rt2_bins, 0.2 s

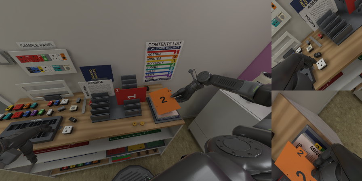R 376 -461 114, 25 89 -39, 9 -42 -90, 0, tips 15 41 123, 21 53 126, 4 51 124, -13 47 121, -27 48 109. L 359 267 144, 0 0 -100, -94 34 0, 96, tips 15 12 123, 21 -106 124, 4 -106 125, -13 -107 122, -28 -104 102. Base. Camera 74 -36 579, 67 -31 -67, -41 -91 1

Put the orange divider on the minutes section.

0 128 128 125 128 128 128 255 128 128 128 128 128 128 128 128 128 128 128 128 128 128 128 128 128 128 128 128 128 0 128 128 128 128 128 128 128 128 128 128 128 128 128 128 128 128 128 128
